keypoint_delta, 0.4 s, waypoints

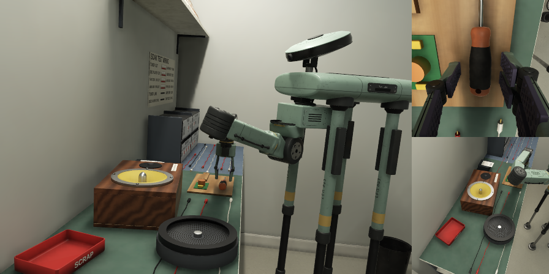R 106 400 1499, -1 100 0, 99 1 -12, 50. Base. Camera 462, 1 15 99, 100 -7 0

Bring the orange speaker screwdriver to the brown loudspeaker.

R497533501503501500503500500 B500500500
